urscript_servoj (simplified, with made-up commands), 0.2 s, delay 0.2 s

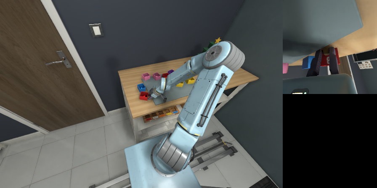R joints 58 41 46 130 -2 17 -86, 464 -63 17, 24 42 -87, -86 51 0, 21. Torso joints 440. Base. Camera 14 160 625, 63 -21 -75, -32 -95 0
servoj([1.0090, 0.7070, 0.8089, 2.2643, -0.0342, 0.2924, -1.5053])
rq_move(180)
set_torso([0.440])
set_base([0.000, 0.000, 0.0000])

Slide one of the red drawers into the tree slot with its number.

rq_move(254)
